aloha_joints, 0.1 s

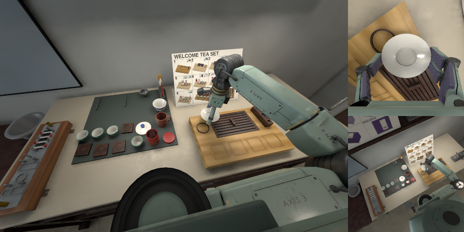R joints 97 99 -78 115 -76 97 -40, 565 -262 93, 0 1 -100, 87 -49 0, 90. Torso joints 605. Base. Head -11 50. Camera 232 -15 530, 63 -12 -77, -19 -98 0
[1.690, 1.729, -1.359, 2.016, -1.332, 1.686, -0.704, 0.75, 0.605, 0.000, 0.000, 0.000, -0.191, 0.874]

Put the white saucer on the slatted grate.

[1.786, 1.715, -1.381, 1.992, -1.358, 1.682, -0.828, 0.67, 0.605, 0.000, 0.000, 0.000, -0.192, 0.874]
